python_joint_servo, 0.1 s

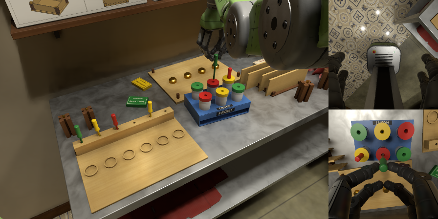R joints 65 37 18 53 128 137 21, 323 -707 202, 0 0 -100, 74 67 0, 10, tips 18 -12 147, 18 14 146, -18 8 145, -18 -8 145. L joints -30 -34 86 61 119 149 -120, 389 15 218, 0 0 -100, 0 -100 0, 126, tips 18 74 147, 18 -74 147, -18 -74 147, -18 74 147. Torso joints 812. Base. Camera 178 0 554, 34 -70 -63, -92 -39 -6
right.servo_j([1.126, 0.646, 0.308, 0.927, 2.234, 2.395, 0.371])
right.gripper.move(0.010)
right.move_thumb(0.018, -0.012, 0.147)
right.move_index(0.018, 0.014, 0.146)
right.move_middle(-0.018, 0.008, 0.145)
right.move_ring(-0.018, -0.008, 0.145)
left.servo_j([-0.531, -0.588, 1.501, 1.061, 2.079, 2.600, -2.103])
left.gripper.move(0.126)
left.move_thumb(0.018, 0.074, 0.147)
left.move_index(0.018, -0.074, 0.147)
left.move_middle(-0.018, -0.074, 0.147)
left.move_ring(-0.018, 0.074, 0.147)
torso.move(0.812)
base.move(0.000, 0.000, 0.000)

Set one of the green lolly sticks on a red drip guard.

right.servo_j([1.125, 0.650, 0.299, 0.926, 2.243, 2.382, 0.381])
right.gripper.move(0.000)
right.move_thumb(0.018, -0.007, 0.145)
right.move_index(0.018, 0.008, 0.145)
right.move_middle(-0.018, 0.007, 0.145)
right.move_ring(-0.018, -0.009, 0.145)
left.servo_j([-0.533, -0.588, 1.501, 1.060, 2.078, 2.600, -2.102])
base.move(0.000, 0.000, 0.001)
